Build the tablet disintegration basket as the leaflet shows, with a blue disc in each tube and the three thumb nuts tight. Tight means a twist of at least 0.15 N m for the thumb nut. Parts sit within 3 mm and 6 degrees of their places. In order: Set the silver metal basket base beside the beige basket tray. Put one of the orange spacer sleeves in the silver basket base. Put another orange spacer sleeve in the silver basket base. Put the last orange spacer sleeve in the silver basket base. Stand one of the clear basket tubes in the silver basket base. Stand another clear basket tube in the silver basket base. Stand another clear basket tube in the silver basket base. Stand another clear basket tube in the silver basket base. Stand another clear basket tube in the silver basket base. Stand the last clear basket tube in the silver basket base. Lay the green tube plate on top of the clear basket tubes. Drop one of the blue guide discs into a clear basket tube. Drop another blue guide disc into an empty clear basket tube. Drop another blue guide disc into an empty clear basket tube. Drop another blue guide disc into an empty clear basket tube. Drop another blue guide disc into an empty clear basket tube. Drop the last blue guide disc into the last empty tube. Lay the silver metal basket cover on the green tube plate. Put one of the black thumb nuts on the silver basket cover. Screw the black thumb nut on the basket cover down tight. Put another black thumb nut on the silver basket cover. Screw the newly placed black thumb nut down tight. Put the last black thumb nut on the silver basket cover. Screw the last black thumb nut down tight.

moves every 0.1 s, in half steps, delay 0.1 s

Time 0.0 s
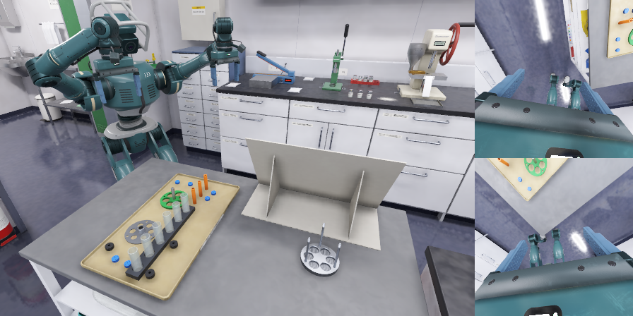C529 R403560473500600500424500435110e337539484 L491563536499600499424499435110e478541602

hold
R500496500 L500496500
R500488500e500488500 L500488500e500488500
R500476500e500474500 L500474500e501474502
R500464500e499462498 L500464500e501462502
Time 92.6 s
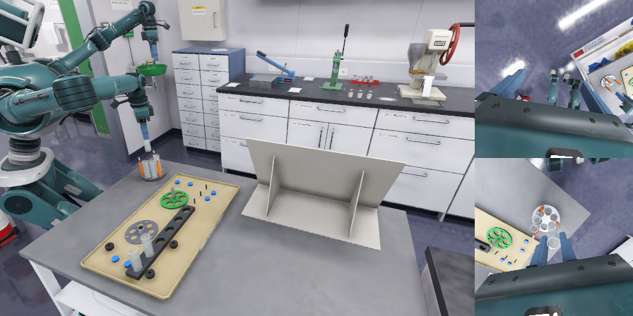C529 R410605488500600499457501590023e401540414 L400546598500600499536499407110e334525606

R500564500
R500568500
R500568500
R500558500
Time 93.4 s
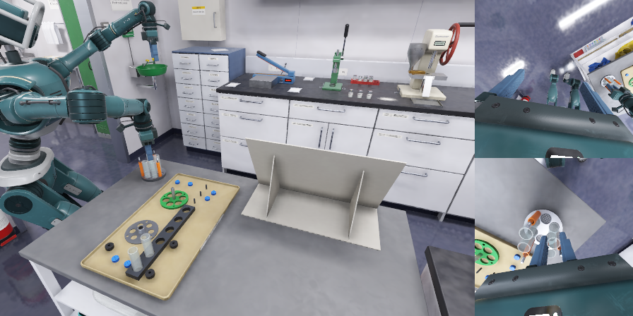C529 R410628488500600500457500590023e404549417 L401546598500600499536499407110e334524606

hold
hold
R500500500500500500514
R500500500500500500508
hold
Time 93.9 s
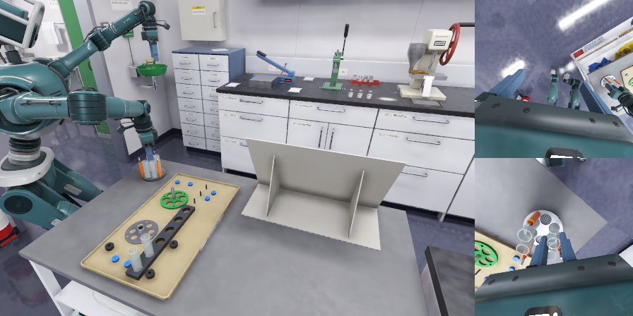C529 R410629488500600499457500590030e404550417 L401546598500600499536499407110e334524606

hold
R500496500
R500482500
R502464499
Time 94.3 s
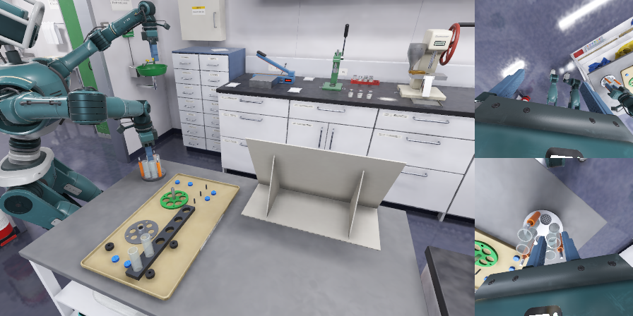C529 R410627488500600499457500590031e404549417 L401546598500600499536499407110e334524606

R503442489
R505430475e481466472
R512442444
R522464415
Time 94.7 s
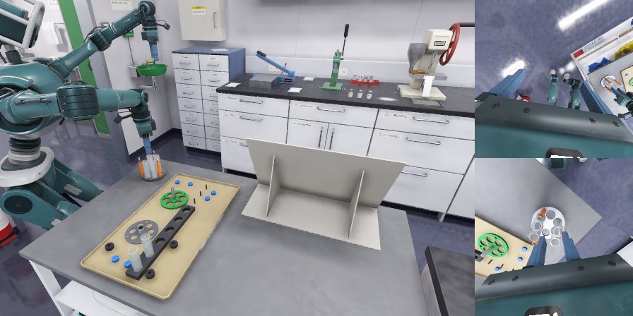C529 R411616484500600500457501590031e401545413 L401546598500600499536499407110e334524606

R527482399500498500500
R526488397
R526490397
R526492397
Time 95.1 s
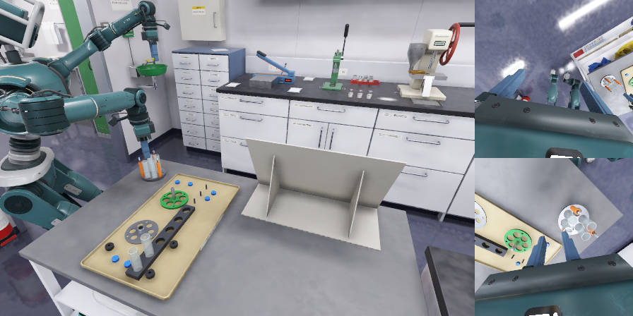C529 R418611460500600500456500590031e387548392 L401546598500600499536499407110e334524606

R528494396
R526496397498498501500
R526496397
R526498397500498500500
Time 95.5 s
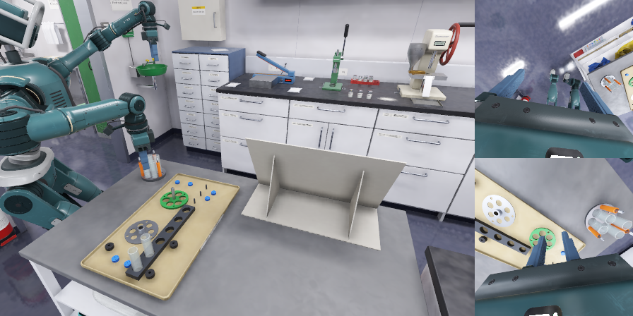C529 R423610438500600500455500589031e375553381 L401546598500600499536499407110e334524606

R525498395
R526500397
R526500397497498499500
R528502396
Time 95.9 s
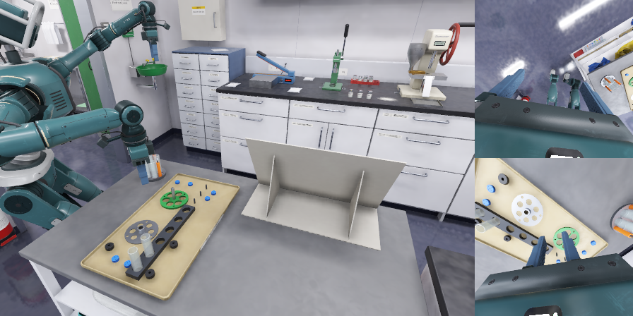C529 R428610419500600500455499589031e367557376 L400546598500600499536499407110e334524606

R528502396
R526504397500498500500
R526504397
R526506397
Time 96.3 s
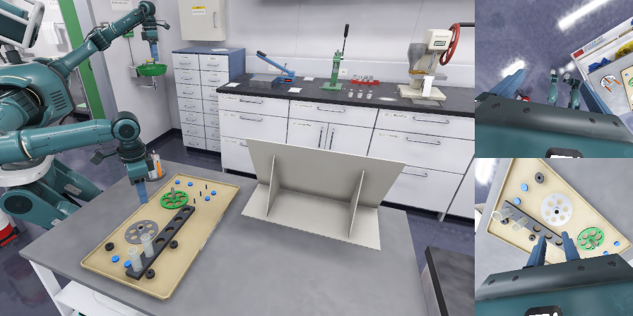C529 R434611397500600500453499588031e362559374 L401546598500600499536499407110e334524606

R524512402
R523518412
R515526445
R506532481
